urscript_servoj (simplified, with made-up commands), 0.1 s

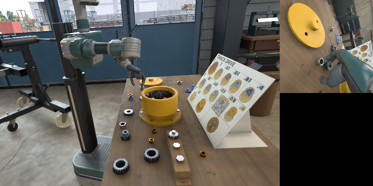R joints 90 2 -111 128 46 -106 98, 353 71 48, 16 -39 -91, 93 37 1, 42, tips 15 19 124, 24 76 125, 6 76 125, -10 40 66, -21 39 60. Torso joints 633. Base. Camera 685 -966 453, -27 88 -40, 96 27 -6
servoj([1.5655, 0.0264, -1.9353, 2.2274, 0.8085, -1.8543, 1.7124])
rq_move(144)
set_thumb([0.015, 0.019, 0.124])
set_index([0.024, 0.076, 0.125])
set_middle([0.006, 0.076, 0.125])
set_ring([-0.010, 0.040, 0.066])
set_little([-0.021, 0.039, 0.060])
set_torso([0.633])
set_base([0.000, 0.000, 0.0000])

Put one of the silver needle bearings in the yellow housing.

servoj([1.5516, 0.0040, -1.9449, 2.1445, 0.7853, -1.8086, 1.6743])
rq_move(138)
set_thumb([0.015, 0.018, 0.124])
set_middle([0.006, 0.077, 0.125])
set_ring([-0.010, 0.040, 0.067])
